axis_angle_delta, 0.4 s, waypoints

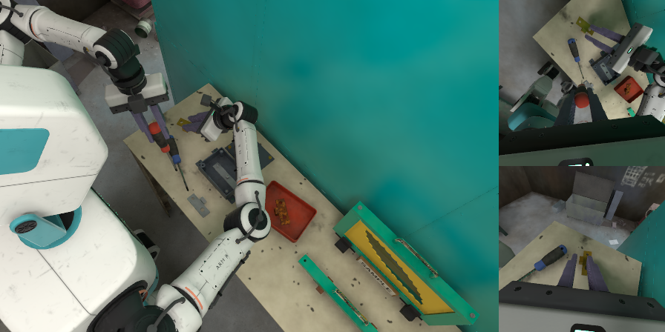R 486 188 63, -22 68 -70, 95 31 0, 24. L 347 124 243, -2 -26 -97, 84 -53 12, 28. Base. Camera 158 -332 1049, 33 26 -91, 69 -72 4

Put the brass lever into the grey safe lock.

right position: -0.6 2.0 -2.8
left position: 0.0 0.1 0.0; gripper: 0.0
base: 0.0 0.0 0.0
